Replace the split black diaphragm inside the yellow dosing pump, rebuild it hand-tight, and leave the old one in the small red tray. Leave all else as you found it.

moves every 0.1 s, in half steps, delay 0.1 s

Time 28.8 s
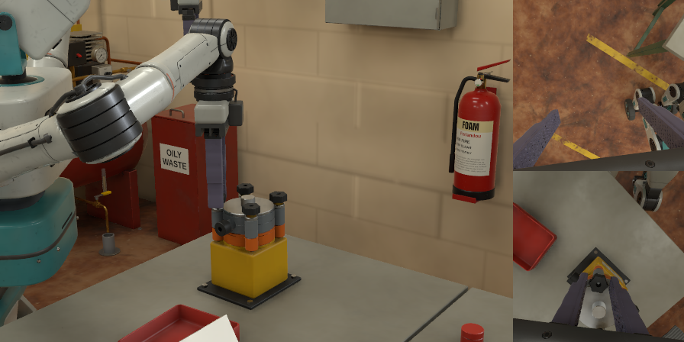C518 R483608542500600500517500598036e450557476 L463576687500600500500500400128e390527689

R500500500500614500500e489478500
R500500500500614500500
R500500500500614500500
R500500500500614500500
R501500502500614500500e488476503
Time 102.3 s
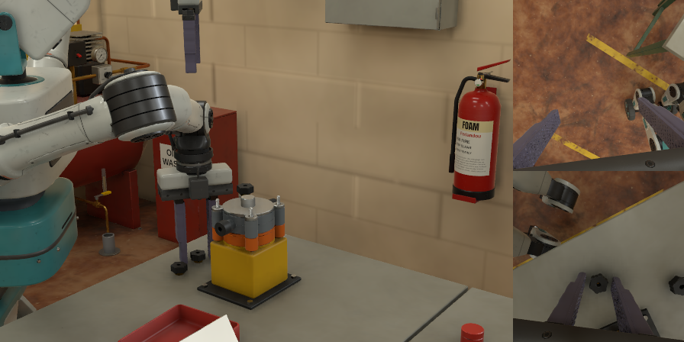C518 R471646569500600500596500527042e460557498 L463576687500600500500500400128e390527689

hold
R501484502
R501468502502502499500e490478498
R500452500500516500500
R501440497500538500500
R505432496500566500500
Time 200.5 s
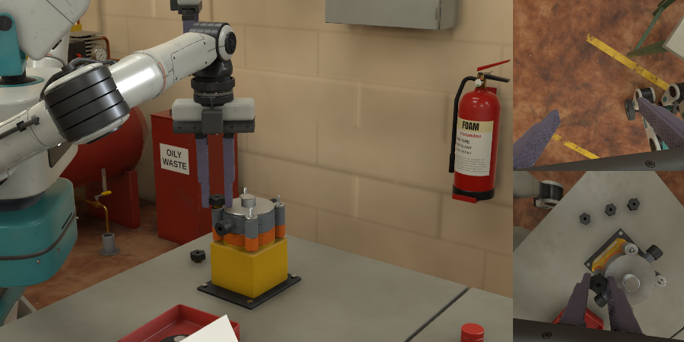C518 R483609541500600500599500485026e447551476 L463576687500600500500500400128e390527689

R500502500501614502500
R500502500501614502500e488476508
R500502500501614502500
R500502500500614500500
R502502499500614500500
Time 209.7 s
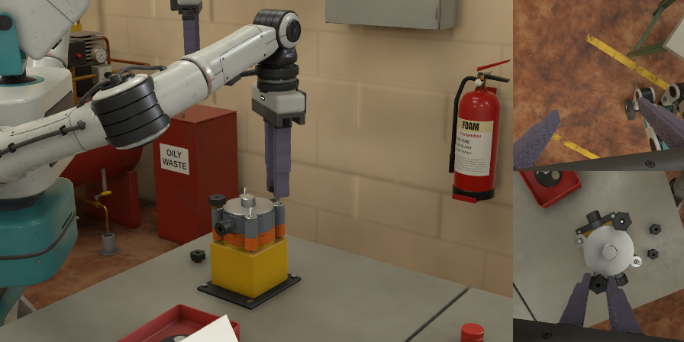C518 R508605544500600500470500595026e458558491 L463576687500600500500500400128e390527689

R500510500
R500510500
R500508500
R500508500
hold
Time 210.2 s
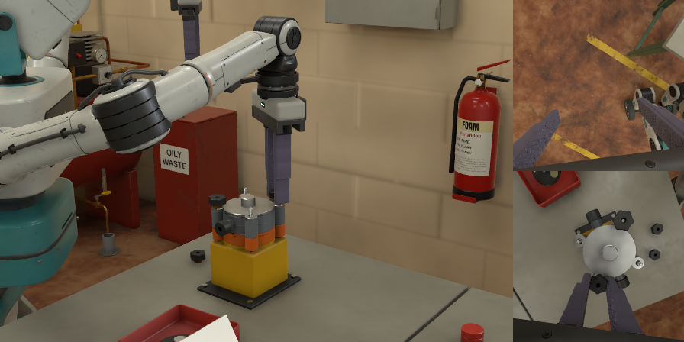C518 R508608544500600500470500595026e458559491 L463576687500600500500500400128e390527689

hold
R500504500500548500500
R500504500500596500500
R500504500500612500500
R499504498500616500500
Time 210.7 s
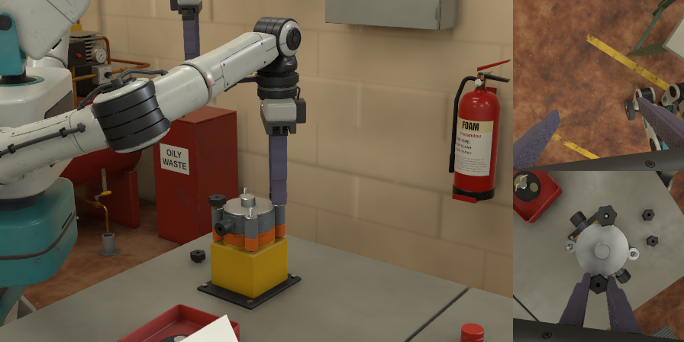C518 R508608544500600500504500600026e458558491 L463576687500600500500500400128e390527689

R499504498500616500500e492484497
R499504498500616500500
R499504498500616500500
R499504498500616500500
R499504498500616500500
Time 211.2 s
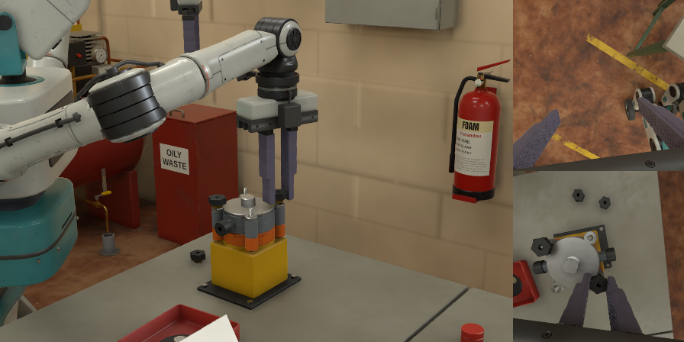C518 R508608544500600500590500543026e457555491 L463576687500600500500500400128e390527689

R499504498500616500500
R499504498500616500500e493486499
R499504498500616500500
R499504498500616500500
R499504498500616500500
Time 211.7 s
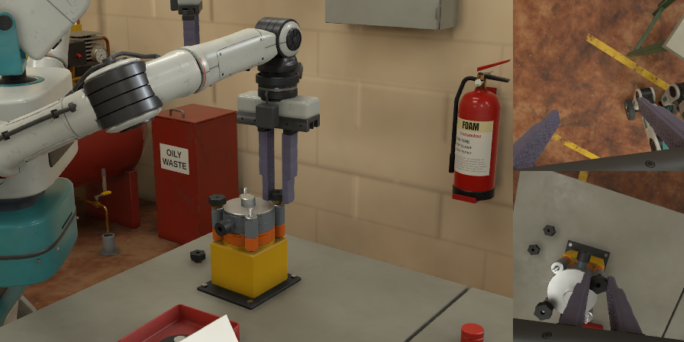C518 R508608544500600500580500439026e455552491 L463576687500600500500500400128e390527689

R497504499500616500500e490480502
R497504499500616500500
R497504499500616500500
R497504499500616500500
R497504499500616500500
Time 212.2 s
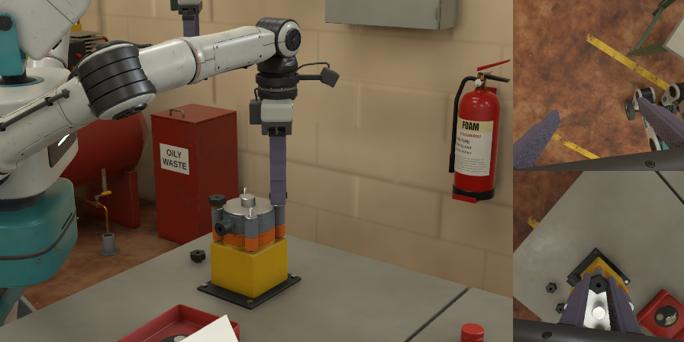C518 R508608544500600500483500402026e453547492 L463576687500600500500500400128e390527689

R497504499500616500500e492480508
R497504499500616500500
R497504499501616502500
R497504499501614502500
R498504501500608500510e490478513
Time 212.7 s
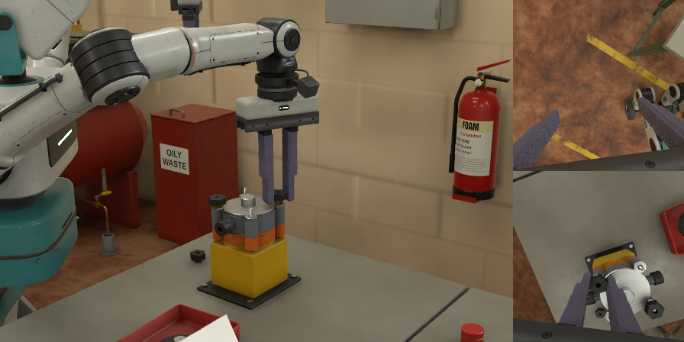C518 R508608544500600500405500470026e451543494 L463576687500600500500500400128e390527689

R498504501500568500500
R498504501501524502500
hold
R500500500500500500500
hold
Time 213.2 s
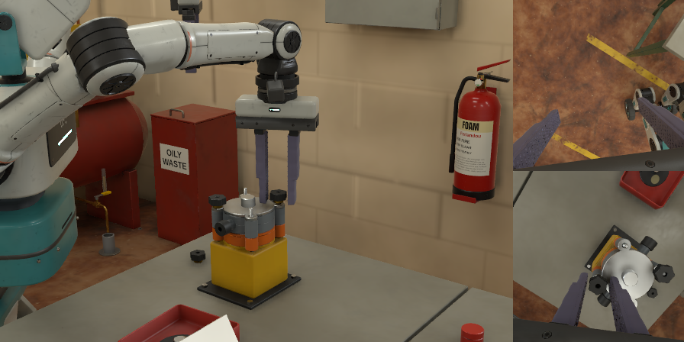C518 R508609544500600500402500521036e450540496 L463576687500600500500500400128e390527689

hold
R500498500500452500500
R500498500500402500500
R502500499500386500500
R501502497500386500500
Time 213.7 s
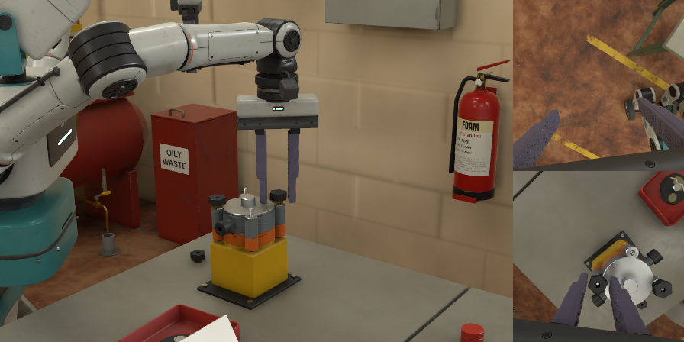C518 R508609544500600500401500485036e451542495 L463576687500600500500500400128e390527689

R500500500500386500500
R500500500500386500500e506514493
R500500500500386500500
R500500500502386499500
R500502500502386499500
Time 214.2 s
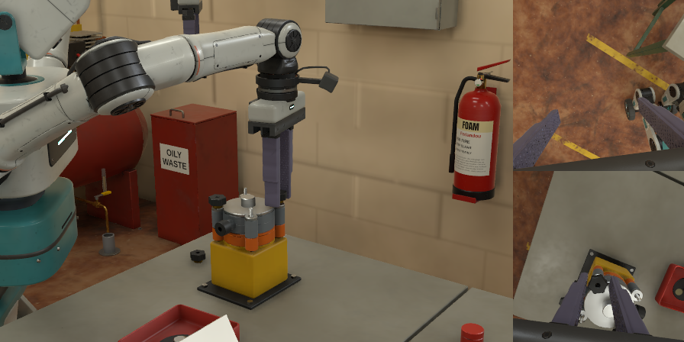C518 R508609544500600500468500405036e453547493 L463576687500600500500500400128e390527689

R500500500500386500500
R501500502499386498500
R500500500499386498500e504510498
R499500498500386500500
R500498500500386500500
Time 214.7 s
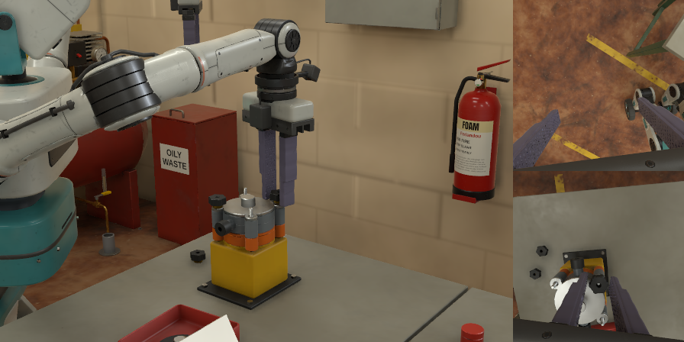C518 R508609544500600500569500427036e455551491 L463576687500600500500500400128e390527689

R500500500500386500500
R500502500500386500500
R500500500500386500500e504508500
R500500500498386501500
R500500500500384500500
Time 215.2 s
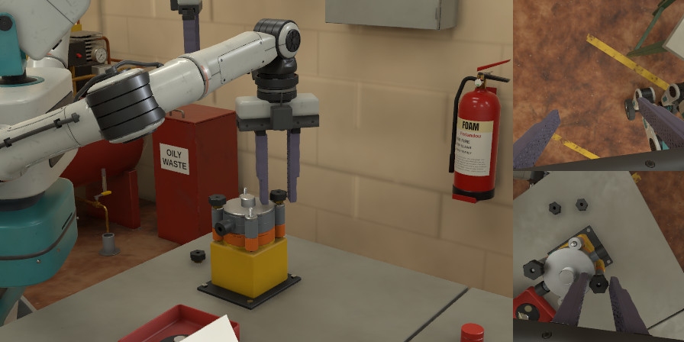C518 R508609544500600500596500527036e457555490 L463576687500600500500500400128e390527689

R502500499500384500500
R500500500500386500500
R501500502500386500500
R500500500500386500500e503504501
R500500500500394500464
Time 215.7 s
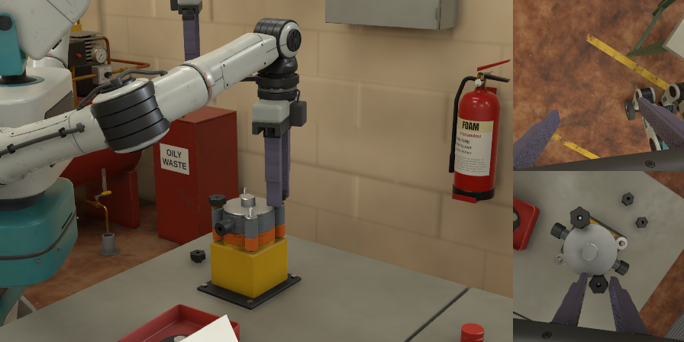C518 R508609544500600501520499598036e458559490 L463576687500600500500500400128e390527689

R500500500499434498500
hold
R500500500500496500500
hold
hold
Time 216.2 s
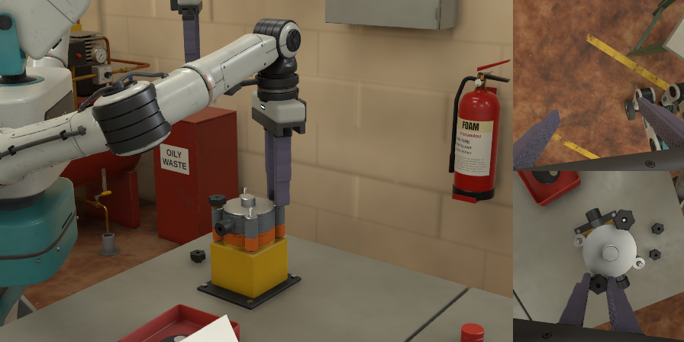C518 R508609544500600500469500595026e458559490 L463576687500600500500500400128e390527689

R500498500500510500500
R500498500500550500500
R500500500500592500500
R500500500500610500500
R500500500500614500500e494484501
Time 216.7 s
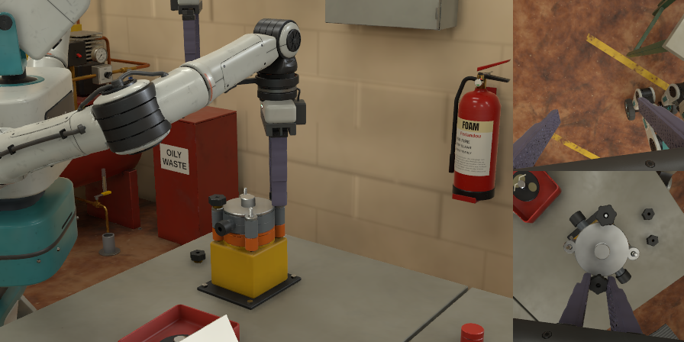C518 R508609544500600500505500600026e458559490 L463576687500600500500500400128e390527689

R500500500500614500500
R500500500500614500500
R500500500500614500500
R500500500500614500500
R500500500500616500500
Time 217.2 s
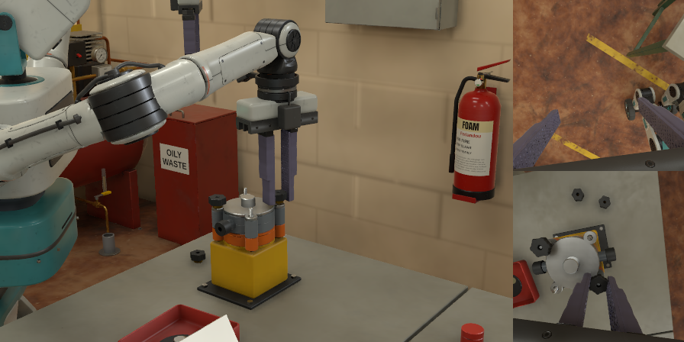C518 R508609544500600500591500542026e457556491 L463576687500600500500500400128e390527689

R500500500500616500500e491484500
R500500500502614499500
R500500500500614500500
R500500500500614500500
R500500500500614500500
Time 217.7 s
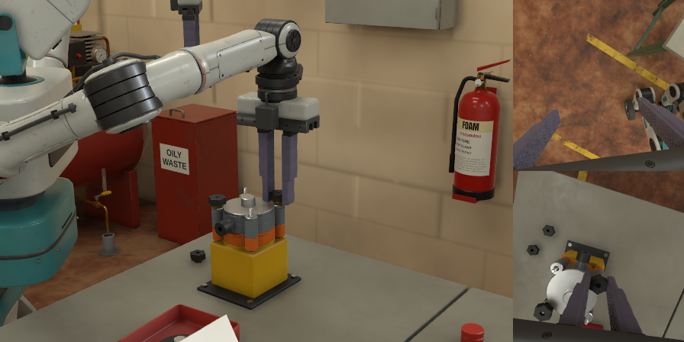C518 R508609544500600500579500439026e456552491 L463576687500600500500500400128e390527689

R500500500500614500500e491480504
R500500500500614500500
R500500500500614500500
R500500500500616500500
R500500500500616500500
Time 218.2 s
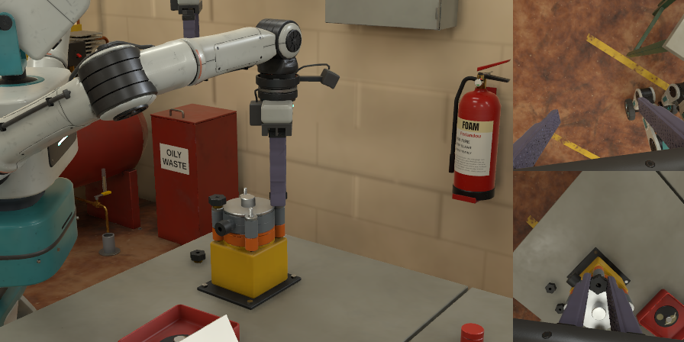C518 R508609544500600500483500402026e454548492 L463576687500600500500500400128e390527689

R500500500500614500500
R500500500500614500500e489478509
R500500500500614500500
R500500500500614500500
R500500500500606500510
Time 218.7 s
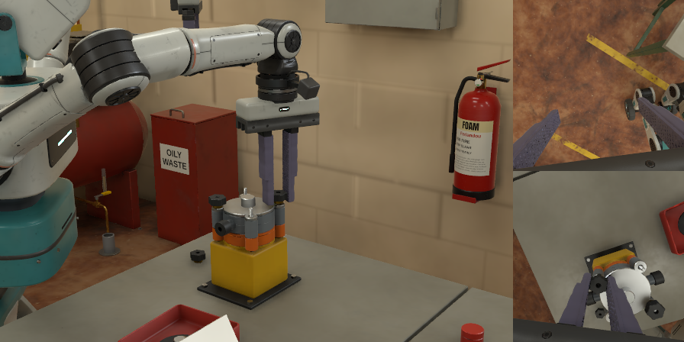C518 R508609544500600500405500470026e451543494 L463576687500600500500500400128e390527689

R500500500500566500500
R500500500500524500500
hold
hold
hold
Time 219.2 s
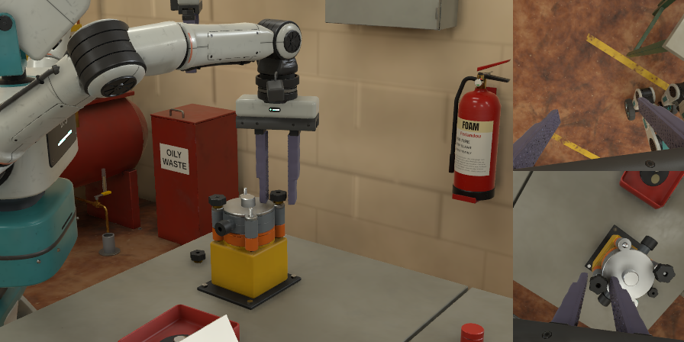C518 R508609544500600500402500521036e450541496 L463576687500600500500500400128e390527689

R500500500500450500500
R500500500500402500500
R500500500500388500500
R500500500500386500500e506514493
R499500498500386500500
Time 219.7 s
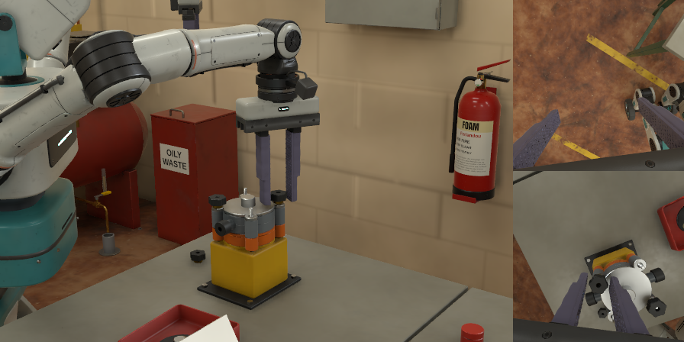C518 R508609544500600500411500454036e452544494 L463576687500600500500500400128e390527689

R500500500500386500500
R500500500500386500500
R500500500500386500500
R500500500500386500500
R500500500500386500500e504512494
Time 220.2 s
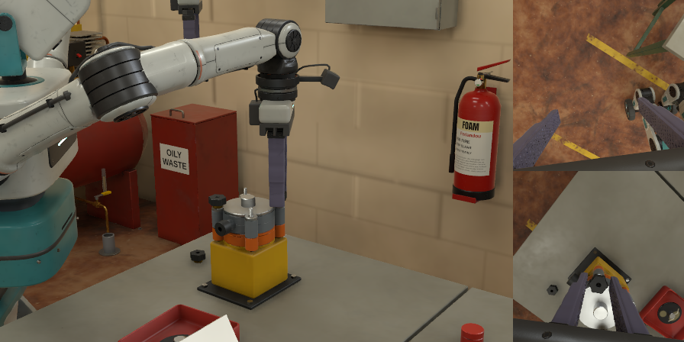C518 R508609544500600500499500400036e454548492 L463576687500600500500500400128e390527689

R500502500500386500500
R500500500500384500500
R500500500500384500500
R500500500500386500500
R500500500500386500500e504510498
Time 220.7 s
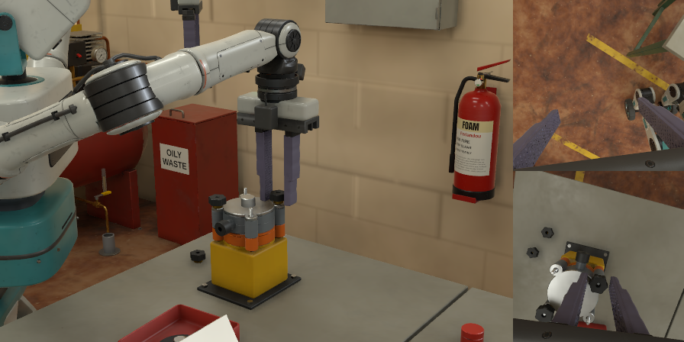C518 R508609544500600500589500454036e456553491 L463576687500600500500500400128e390527689

R500500500500386500500
R500500500500386500500
R500502500500386500500
R500500500500386500500
R500500500500386500500e503504501
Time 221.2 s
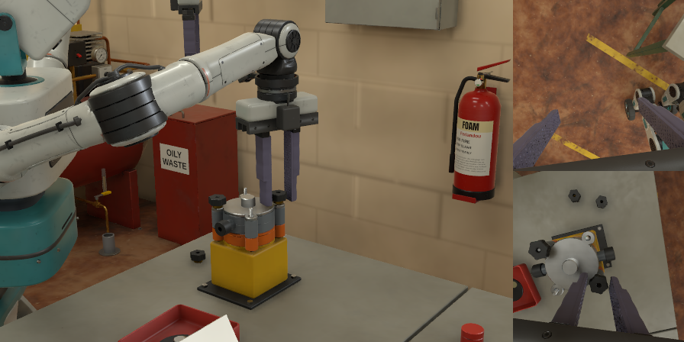C518 R508609544501600500582499557036e457556490 L463576687500600500500500400128e390527689

R500500500500386500500
R500498500500386500500
R500500500498386501500
R500502500500394500464
R500502500500434500500
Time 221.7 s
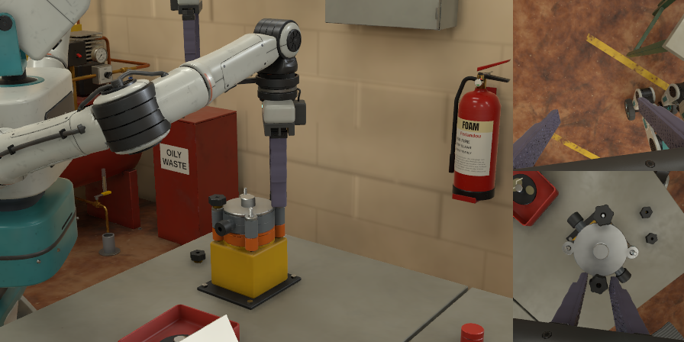C518 R508609544500600500488500599036e458559490 L463576687500600500500500400128e390527689

R500500500500476500500
hold
R500498500500508500500
R500500500500550500500
R500500500500592500500
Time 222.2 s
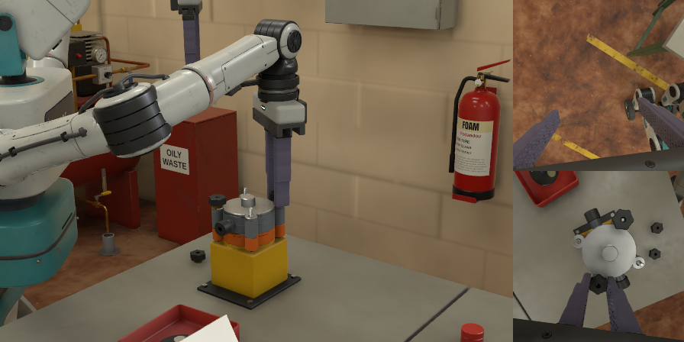C518 R508609544500600500476499597026e458560490 L463576687500600500500500400128e390527689

R500500500500610500500e496484500
R500500500500614500500
R500500500500616500500
R500500500500614500500
R500500500500614500500
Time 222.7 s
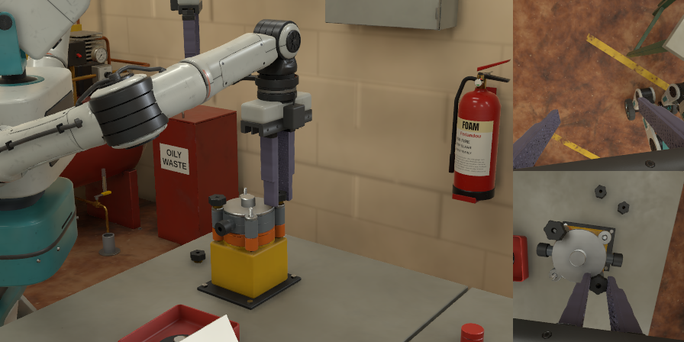C518 R508609544500600500573499569026e457557490 L463576687500600500500500400128e390527689

R500500500500614500500
R500500500501614502500e493482503
R500500500501616502500
R499500498500616500500
R499500498500614500500
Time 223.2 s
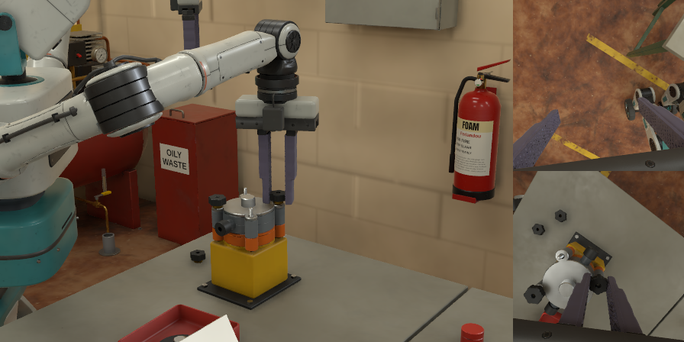C518 R508609544500600500595500467026e456553491 L463576687500600500500500400128e390527689

R500500500501614502500
R500500500501614502500
R500500500500614500500
R500500500500616500500e491480504
R500500500500616500500
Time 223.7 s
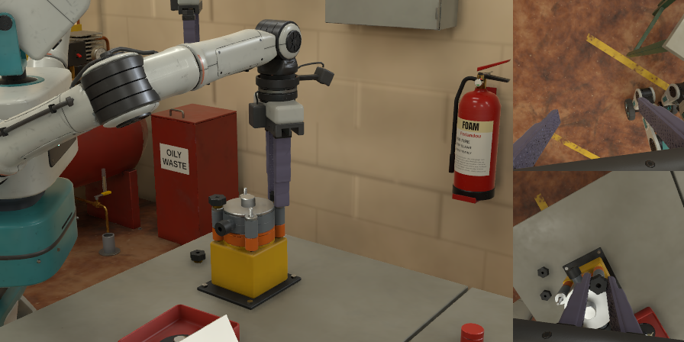C518 R508609544500600500515500401026e455550492 L463576687500600500500500400128e390527689

R500500500500614500500
R500500500500614500500
R500500500500614500500
R500500500500614500500e488478508
R500500500500614500500
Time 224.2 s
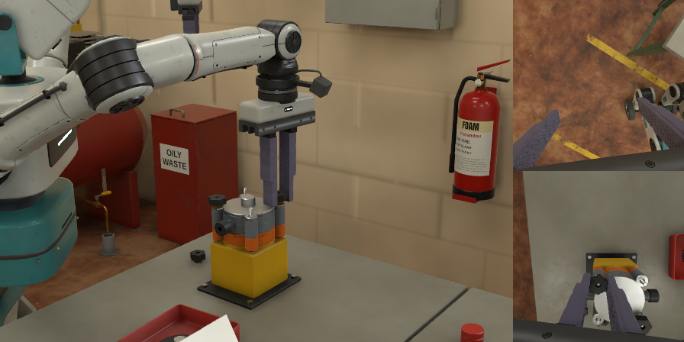C518 R508609544500600500419500441026e453546493 L463576687500600500500500400128e390527689

R500500500500614500500
R500500500500606500510
R500500500500566500500
R500500500500524500500
hold
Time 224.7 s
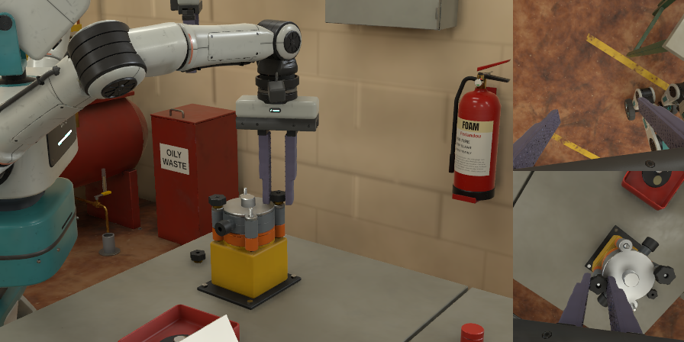C518 R508609544500600500402500521026e450541495 L463576687500600500500500400128e390527689

hold
hold
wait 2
R500500500500452500500
R500500500500402500500
R500500500500386500500
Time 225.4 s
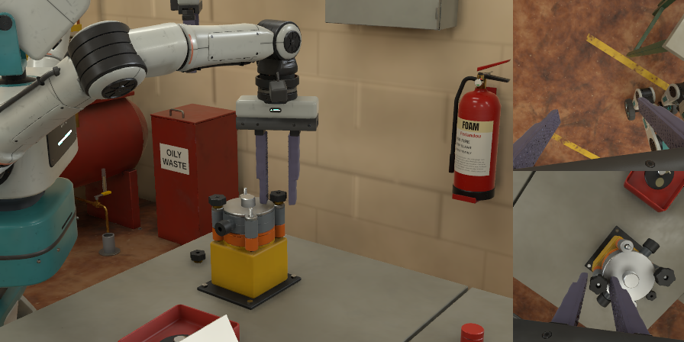C518 R508609544500600500400500507036e451542495 L463576687500600500500500400128e390527689

R500500500500386500500
R499500498500386500500e506512493
R500500500500386500500
R500500500499386498500
R500500500500386500500
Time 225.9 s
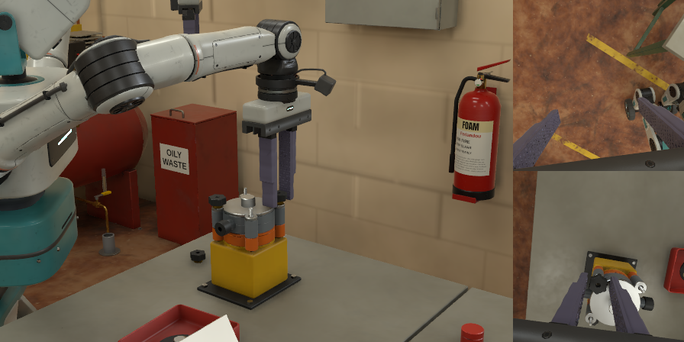C518 R508609544500600500448500415036e453546493 L463576687500600500500500400128e390527689

R500500500500386500500
R502500499500386500500
R500500500500386500500
R500500500500386500500e503510497
R500502500500386500500
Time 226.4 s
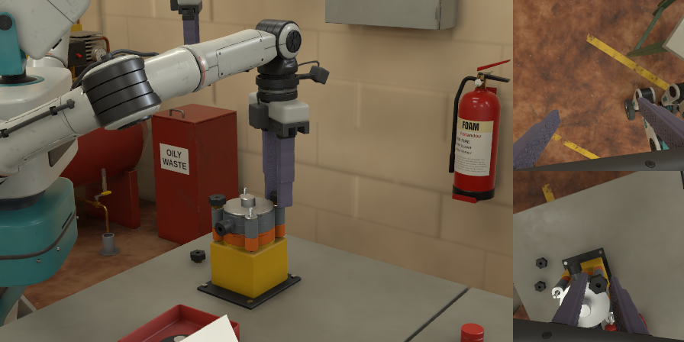C518 R508609544500600500551500414036e455552491 L463576687500600500500500400128e390527689

R500500500500386500500
R500500500500386500500
R500500500500384500500
R500500500500384500500
R500500500500386500500e502506499
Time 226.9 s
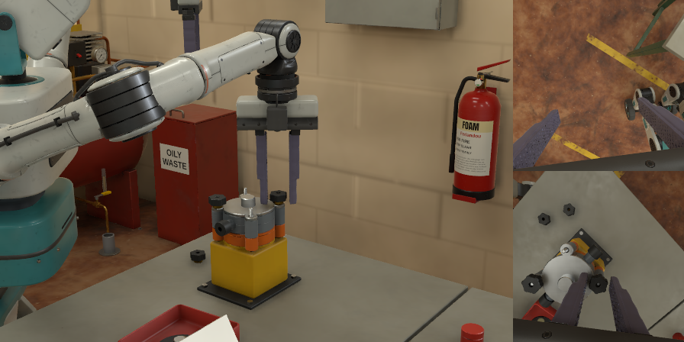C518 R508609544500600500600500506036e457555490 L463576687500600500500500400128e390527689

R500500500500386500500
R500500500500386500500
R500502500500386500500
R500500500500386500500
R500500500498386501500
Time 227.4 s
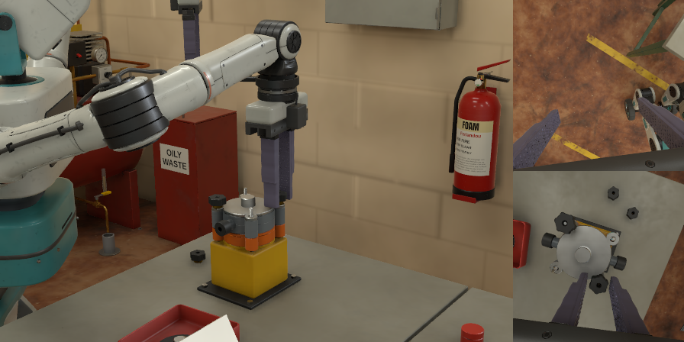C518 R508609544500600501541499591036e458558490 L463576687500600500500500400128e390527689

R500500500497394499464
R500500500500434500500
R500500500500476500500
hold
hold
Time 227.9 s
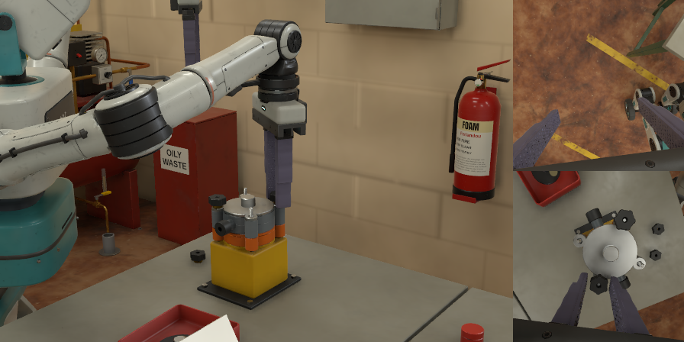C518 R508609544500600500469500595036e459561490 L463576687500600500500500400128e390527689

hold
R500500500500510500500
R500500500500550500500e496488500
R500500500500592500500
R500500500500610500500
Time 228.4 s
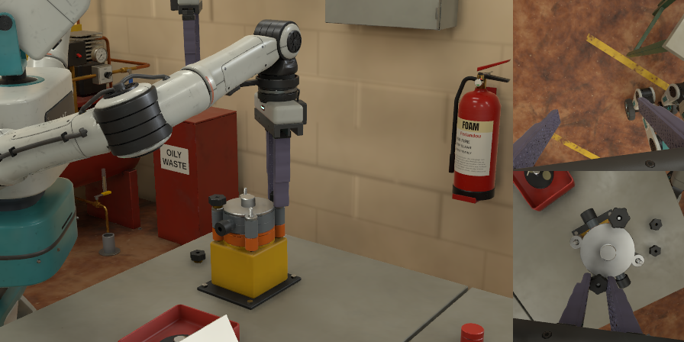C518 R508609544500600500485500599026e458560490 L463576687500600500500500400128e390527689

R500500500500614500500
R500500500500614500500
R500500500500614500500
R500500500500614500500e494484501
R500500500500614500500
